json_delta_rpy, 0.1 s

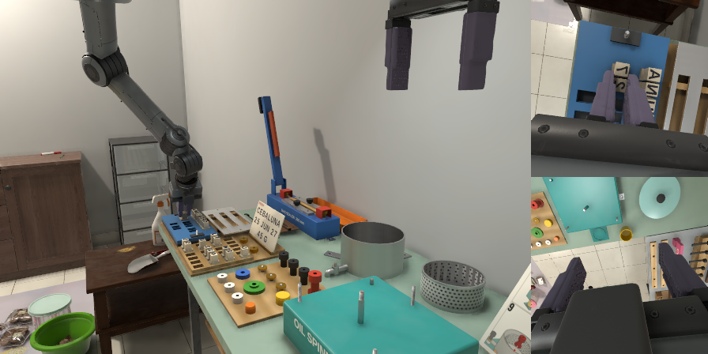R 339 -412 460, 0 0 -100, 0 -100 0, 94. L 236 463 61, 0 50 -87, 100 0 0, 16. Base. Camera -26 -740 455, 41 88 -23, 90 -43 -2

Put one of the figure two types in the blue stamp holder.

{"left": {"position": {"x": 0.0, "y": -0.2, "z": 0.4}, "grip": 0.29}}
